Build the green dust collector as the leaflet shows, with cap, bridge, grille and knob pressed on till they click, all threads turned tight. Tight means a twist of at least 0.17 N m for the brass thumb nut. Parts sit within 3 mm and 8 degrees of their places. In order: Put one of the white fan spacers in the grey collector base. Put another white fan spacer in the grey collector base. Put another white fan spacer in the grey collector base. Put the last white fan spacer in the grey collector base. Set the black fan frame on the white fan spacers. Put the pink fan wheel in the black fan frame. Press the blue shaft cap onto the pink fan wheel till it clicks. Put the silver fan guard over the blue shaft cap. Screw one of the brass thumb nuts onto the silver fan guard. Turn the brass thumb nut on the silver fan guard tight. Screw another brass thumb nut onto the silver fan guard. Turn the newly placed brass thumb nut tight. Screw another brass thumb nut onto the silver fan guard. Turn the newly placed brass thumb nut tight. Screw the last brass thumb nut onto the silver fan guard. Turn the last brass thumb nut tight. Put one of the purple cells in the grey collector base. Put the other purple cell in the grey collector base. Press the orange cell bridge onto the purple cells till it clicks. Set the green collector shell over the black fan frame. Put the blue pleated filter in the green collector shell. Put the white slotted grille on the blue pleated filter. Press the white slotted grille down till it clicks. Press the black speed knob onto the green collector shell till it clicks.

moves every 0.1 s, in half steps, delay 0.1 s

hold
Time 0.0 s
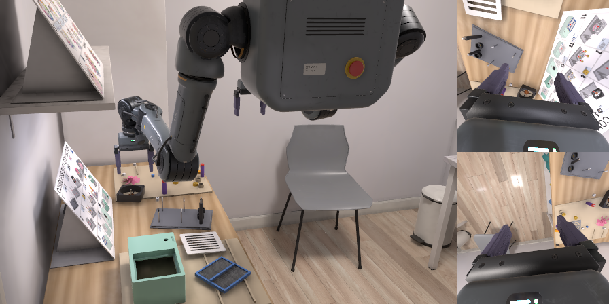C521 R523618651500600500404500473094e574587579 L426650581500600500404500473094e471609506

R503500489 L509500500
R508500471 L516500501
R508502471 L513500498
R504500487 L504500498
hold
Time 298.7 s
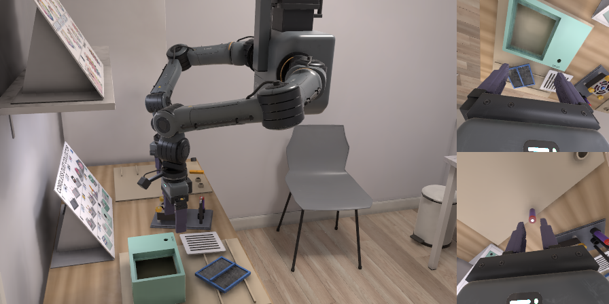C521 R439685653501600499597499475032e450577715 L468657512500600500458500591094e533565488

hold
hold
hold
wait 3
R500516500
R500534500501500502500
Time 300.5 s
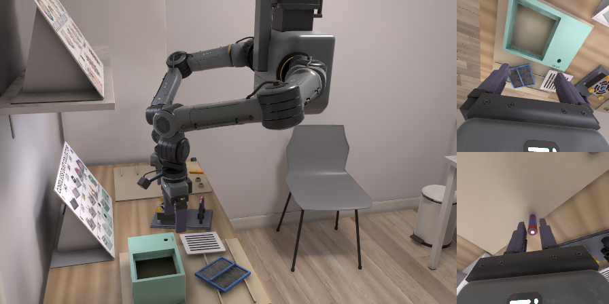C521 R439696653500600500597500475018e450584712 L468657512500600500459500591094e533565488

hold
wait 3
R504484494
R512466485e494480492
R530458462
R550460439
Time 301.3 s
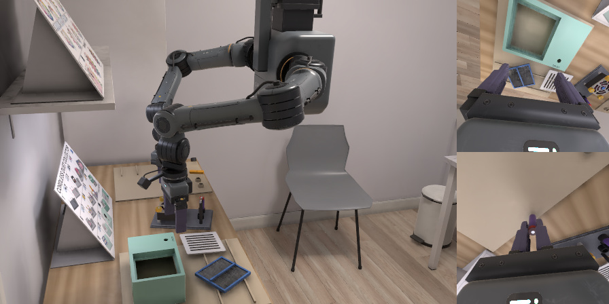C521 R440692651500600500597500475017e450581711 L468657512500600500459500591094e533565488

R560460429
R562460428
R559460427e488490432
R559462427e490488424
R559460427e493484420
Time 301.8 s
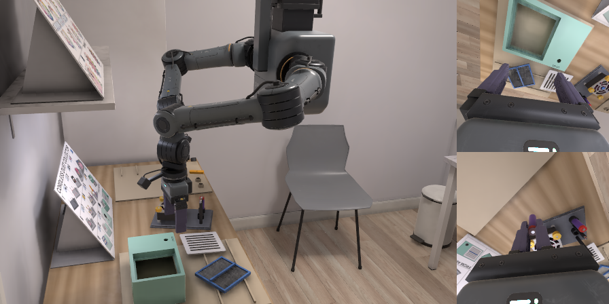C521 R455681633500600500597500475017e446579697 L468657512500600500459500591094e533565488

R561460426e496470412
R561460426e501470410
R559464427e507466409
R559486430e514472408
R553514437
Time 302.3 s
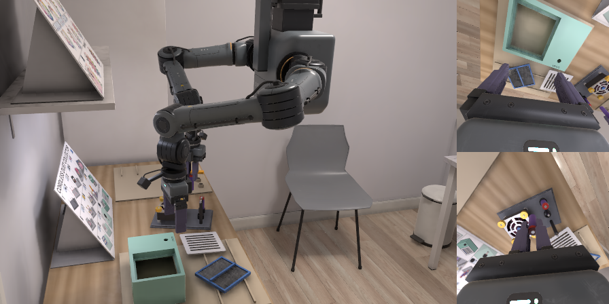C521 R472671612500600500597500475017e446572674 L468657512500600500459500591094e533565488

R535552459
R514580484
R502574499
R498552501
R498530501
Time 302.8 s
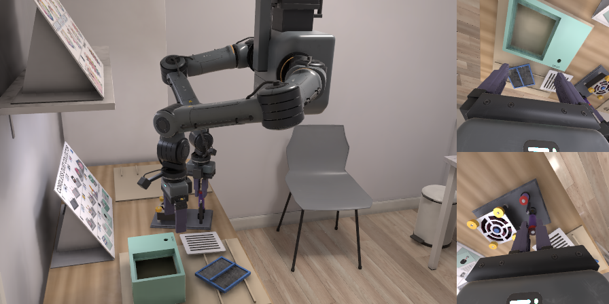C521 R480684603500600500597500475017e450581660 L468657512500600500458500591094e533565488

R500516500
R500508500
R500504500
R500502500
hold
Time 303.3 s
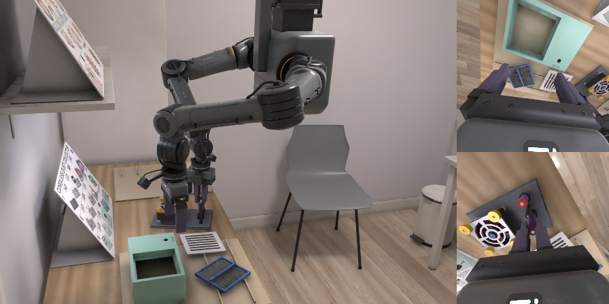C521 R480689603500600500597500475017e451584660 L468657512500600500459500591094e533565488

hold
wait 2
R498504501
R498508501
R501510502499500498500
R501508502
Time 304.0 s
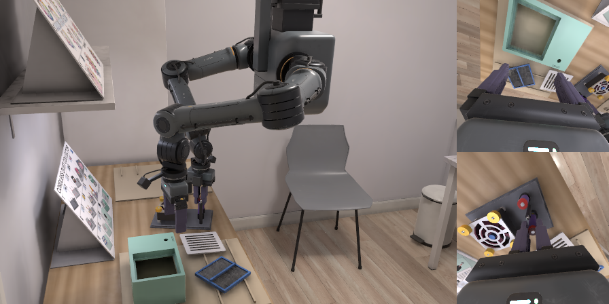C521 R480691603500600500597499475017e451585661 L468657512500600500458500591094e533565488

R500508500
R500508500
R500504500
hold
hold
R500508500
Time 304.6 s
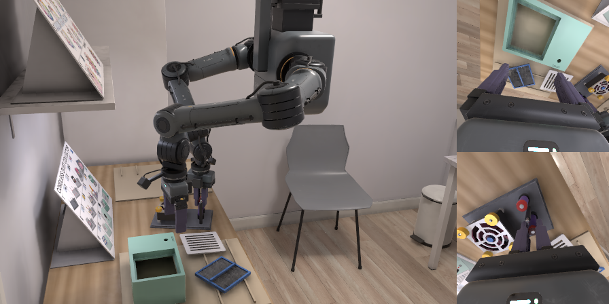C521 R480692603501600500597499475017e451586661 L468657512500600500458500591094e533565488

R500516500
R500516500
R500508500
R500504500
hold
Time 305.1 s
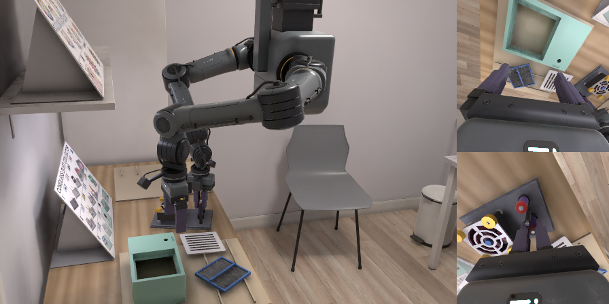C521 R480695603501600500597499475017e452588660 L468657512500600500458500591094e533565488

hold
R500500500500500500511
hold
hold
hold
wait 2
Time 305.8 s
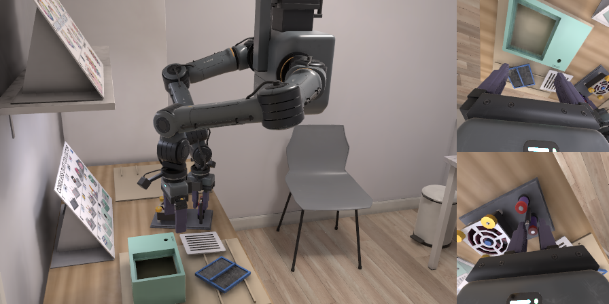C521 R480695603501600500597499475028e452588660 L468657512500600500458500591094e533565488

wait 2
R500478500
R500456504500498500508
R497442517500490500500
R494442537503480501500
R492464556502470499500
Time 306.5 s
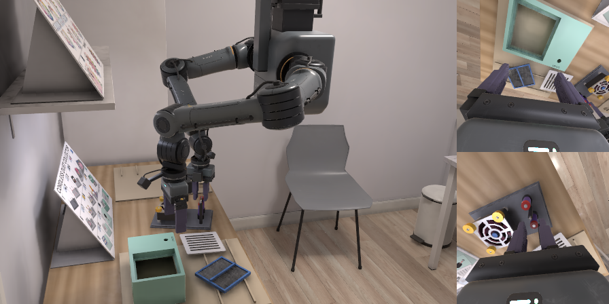C521 R479685606501600500598499481028e450583663 L468657512500600500458500591094e533565488

R492490572500464500500
R493504578500462500500
R492510576500462500500e490484559
R492514576500464500500e492486560
R492514576500464500500e495488561
